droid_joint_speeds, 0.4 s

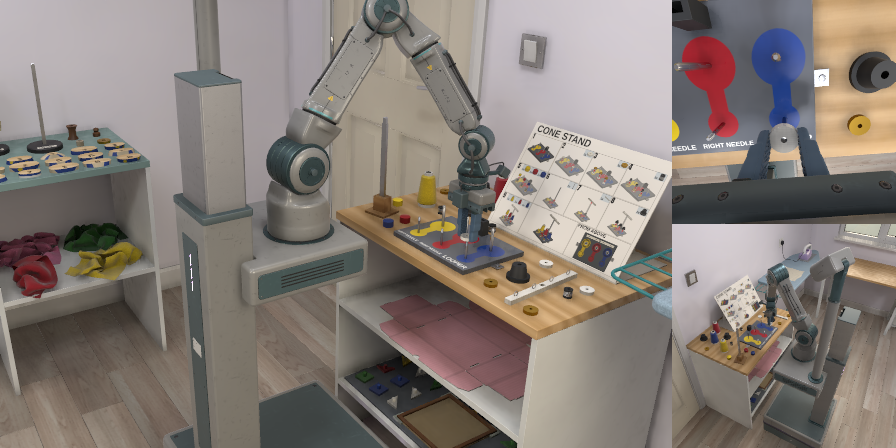R joints -2 29 -36 125 31 35 -57, 410 -193 839, 0 1 -100, -1 -100 -1, 29. Torso joints 466. Base. Camera -705 -1329 1524, 50 77 -39, 84 -54 1

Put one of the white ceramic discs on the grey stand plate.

[0.05, 0.04, 0.05, 0.00, 0.05, -0.05, -0.04, 1.00, 0.000, 0.000, 0.000, 0.000]
